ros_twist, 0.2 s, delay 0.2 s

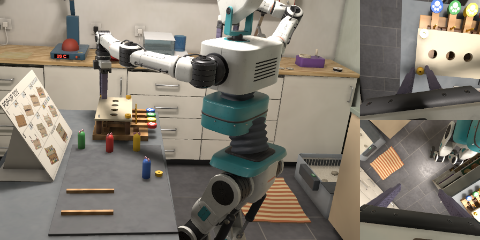R 346 -371 312, 0 0 -100, 0 100 0, 128. L 636 166 110, -1 0 -100, -85 52 1, 35. Base. Camera -763 1410 693, 57 -75 -35, -78 -63 7

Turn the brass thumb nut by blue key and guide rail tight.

right_twist: {linear: {x: 0.000, y: 0.000, z: 0.000}, angular: {x: 0.00, y: 0.00, z: 0.00}}
right_gripper: {position: 0.128}
left_twist: {linear: {x: 0.004, y: -0.003, z: 0.000}, angular: {x: 0.01, y: 0.00, z: 2.21}}
left_gripper: {position: 0.035}
cmd_vel: {linear: {x: 0.000, y: 0.000}, angular: {z: 0.00}}
